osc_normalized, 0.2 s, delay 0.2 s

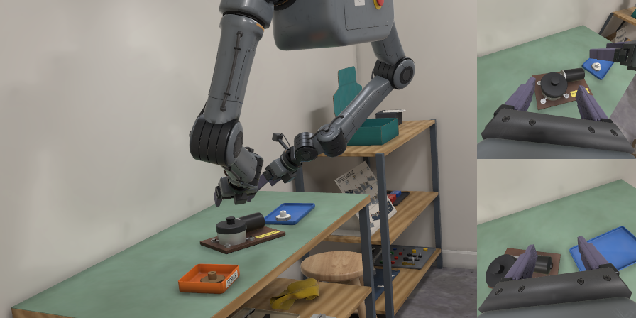R 422 -266 146, 81 -4 -58, -5 -100 0, 80. L 379 -45 158, 64 -56 -53, -66 -75 0, 80. Base. Camera -770 1451 614, 59 -79 -18, -81 -58 -10

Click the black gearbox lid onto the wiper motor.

[0.000, 0.000, 0.000, 0.000, 0.000, 0.000, -0.71, -0.015, 0.011, 0.013, 0.000, 0.000, 0.000, -0.70, 0.000, 0.000, 0.000]
